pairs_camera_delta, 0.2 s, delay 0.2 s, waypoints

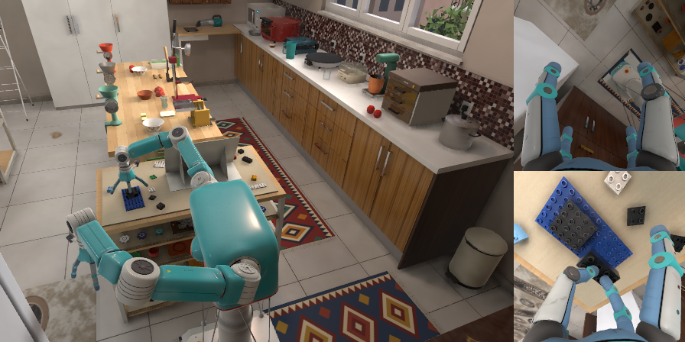R -656 97 1773, -4 83 56, 42 52 -74, 7, tips 0 -10 123, 86 0 116, 0 10 123, -86 0 116. L -530 330 1144, -4 83 55, -33 -53 78, 126, tips 0 73 123, 73 0 123, 0 -73 123, -73 0 123. Base. Camera 1202, 4 -83 -56

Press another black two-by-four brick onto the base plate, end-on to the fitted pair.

R: position x=-9 y=+14 z=+16 rotation rx=+0.2 ry=+0.4 rz=+0.7 grip=-7 thumb thumb_x=+0 thumb_y=+4 thumb_z=-2 index index_x=+0 index_y=+0 index_z=+0 middle middle_x=+0 middle_y=-6 middle_z=-3 ring ring_x=+0 ring_y=+0 ring_z=+1 | L: position x=+0 y=+0 z=+0 rotation rx=-0.6 ry=-0.2 rz=+0.2 | base forward=+0 left=+0 turn_left=+0.0
